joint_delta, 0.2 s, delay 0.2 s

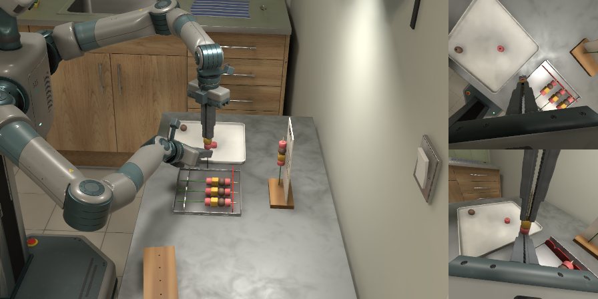R joints 76 46 -92 120 -148 30 50, 638 -26 60, 54 72 -44, 80 -60 0, 2. L joints 106 9 -100 79 107 -86 121, 639 -26 131, 0 0 -100, 80 -60 0, 6. Torso joints 577. Base. Camera 695 -1573 1005, 0 86 -51, 100 2 3

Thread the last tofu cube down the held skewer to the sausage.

R497502503504495501501498 L506501507502504491502502 B500500500
